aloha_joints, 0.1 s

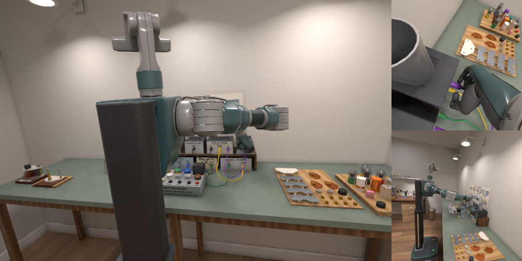R joints 79 49 -90 81 59 -80 140, 649 -304 139, 35 29 -89, -5 -94 -32, 13, tips 16 28 106, 17 68 107, 6 45 68, -10 41 60, -22 40 55. Torso joints 767. Base. Camera -482 -244 529, 96 20 -21, 19 -98 -6
[1.375, 0.853, -1.576, 1.414, 1.025, -1.393, 2.436, 0.14, 0.016, 0.028, 0.106, 0.017, 0.068, 0.107, 0.006, 0.045, 0.068, -0.010, 0.041, 0.060, -0.022, 0.040, 0.055, 0.767, 0.000, 0.000, 0.000]

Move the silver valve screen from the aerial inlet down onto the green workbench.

[1.375, 0.858, -1.576, 1.415, 1.025, -1.392, 2.433, 0.14, 0.017, 0.027, 0.106, 0.018, 0.067, 0.107, 0.006, 0.044, 0.073, -0.010, 0.041, 0.064, -0.021, 0.038, 0.058, 0.767, 0.000, 0.000, 0.000]
